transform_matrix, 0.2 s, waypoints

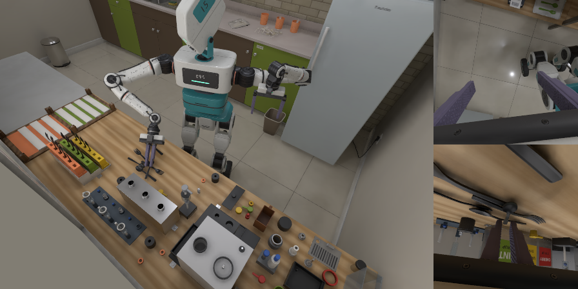R 539 -186 38, 81 11 -57, -14 99 0, 16. L 199 380 264, 0 0 -100, 0 -100 0, 128. Base. Camera 1148 314 1016, -65 -13 -75, -24 97 4
right matrix: -0.569 -0.137 0.811 0.539 -0.077 0.991 0.113 -0.186 -0.819 0.002 -0.574 0.038; gripper: 0.016
left matrix: 1.000 0.002 0.000 0.199 0.002 -1.000 0.000 0.380 0.000 0.000 -1.000 0.264; gripper: 0.128
base: 0.000 0.000 0.000

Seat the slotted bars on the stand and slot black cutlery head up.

right matrix: -0.566 -0.130 0.814 0.539 -0.073 0.991 0.108 -0.184 -0.821 0.001 -0.571 0.026
left matrix: 1.000 0.002 0.000 0.199 0.002 -1.000 -0.001 0.380 0.000 0.001 -1.000 0.264
